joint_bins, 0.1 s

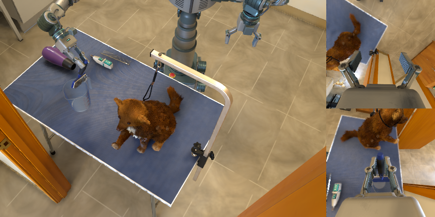R joints 116 66 -102 61 -37 75 -81, 608 -450 325, 43 68 -59, 90 -40 20, 18. L joints 134 23 -97 57 116 -116 38, 548 190 480, 0 0 -100, 0 100 0, 96. Torso joints 269. Base. Camera 1411 -72 1334, -52 -1 -85, -10 99 5

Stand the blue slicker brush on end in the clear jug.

124 127 130 120 133 126 133 4 128 128 128 128 128 128 128 255 128 128 128 128
